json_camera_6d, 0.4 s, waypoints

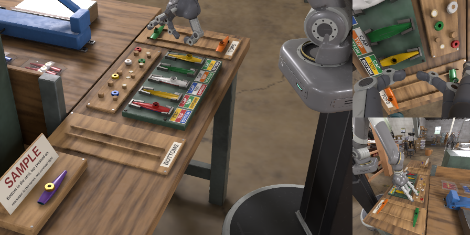R 19 -273 1883, -7 78 62, -76 -44 48, 23, tips 0 -25 158, 30 124 157, 0 22 160, -30 120 161. Base. Camera 976, 1 -80 -60
{"arm": {"position": [0.019, -0.273, 1.883], "rotation": [-0.647, 0.434, -0.627, -0.759, -0.445, 0.475], "gripper": 0.023, "thumb": [0.000, -0.025, 0.158], "index": [0.030, 0.124, 0.157], "middle": [0.000, 0.022, 0.160], "ring": [-0.030, 0.120, 0.161]}, "base": [0.000, 0.000, 0.000]}

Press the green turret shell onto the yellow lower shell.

{"arm": {"position": [-0.044, -0.336, 1.968], "rotation": [-0.998, 0.019, -0.055, -0.054, -0.646, 0.762], "gripper": 0.024, "thumb": [0.000, -0.025, 0.158], "index": [0.030, 0.124, 0.157], "middle": [0.000, 0.022, 0.160], "ring": [-0.030, 0.123, 0.158]}, "base": [0.000, 0.000, 0.000]}
